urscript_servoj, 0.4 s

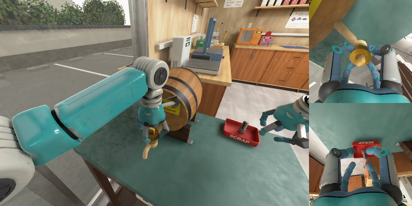R joints 21 57 -38 105 42 -73 27, 447 -384 154, 33 -7 -94, 92 26 30, 40, tips 0 -27 123, 27 0 123, 0 27 123, -27 0 123. L joints 37 -5 -32 72 18 -102 114, 434 20 142, 0 0 -100, -35 -94 0, 42, tips 0 27 122, 27 0 122, 0 -28 122, -28 0 122. Torso joints 653. Base. Head 2 34. Camera 162 2 450, 83 3 -56, 3 -100 0
servoj([0.3693, 0.9944, -0.6603, 1.8250, 0.7321, -1.2739, 0.4691]) # right
rq_move(174) # right
set_thumb([0.000, -0.027, 0.123]) # right
set_index([0.027, 0.000, 0.123]) # right
set_middle([0.000, 0.027, 0.123]) # right
set_ring([-0.027, 0.000, 0.123]) # right
servoj([0.6524, -0.0910, -0.5593, 1.2525, 0.3092, -1.7889, 1.9839]) # left
rq_move(171) # left
set_thumb([0.000, 0.027, 0.122]) # left
set_index([0.027, 0.000, 0.122]) # left
set_middle([0.000, -0.028, 0.122]) # left
set_ring([-0.028, 0.000, 0.122]) # left
set_torso([0.653])
set_base([0.000, 0.000, 0.0000])
set_head([0.0333, 0.5921])

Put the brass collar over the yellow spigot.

servoj([0.6460, -0.0944, -0.5641, 1.2263, 0.3028, -1.7586, 1.9787]) # left
rq_move(200) # left
set_thumb([0.000, 0.003, 0.110]) # left
set_index([-0.006, 0.000, 0.103]) # left
set_middle([-0.002, 0.007, 0.102]) # left
set_ring([0.007, 0.000, 0.102]) # left
set_base([0.000, 0.000, 0.0003])
set_head([0.0344, 0.5907])
